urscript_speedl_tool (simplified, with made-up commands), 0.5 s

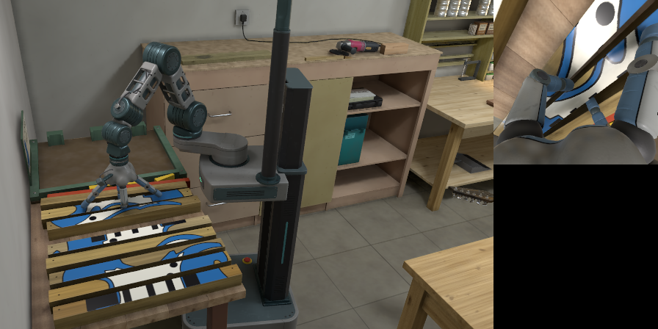R -371 901 1290, 0 100 -1, -36 1 93, 40, tips 0 -18 150, 124 0 139, 0 42 159, -124 0 138. Base. Camera 1770, 3 49 87, 100 -6 0

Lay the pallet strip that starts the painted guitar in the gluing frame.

speedl(in_tool([0.001, 0.003, -0.051, 0.00, 0.00, 0.00]), a=5)
rq_move(147)
set_thumb([0.000, -0.026, 0.002])
set_index([0.000, 0.000, 0.000])
set_middle([0.000, -0.015, -0.004])
set_ring([0.000, 0.000, 0.000])
set_base([0.000, 0.000, 0.008])
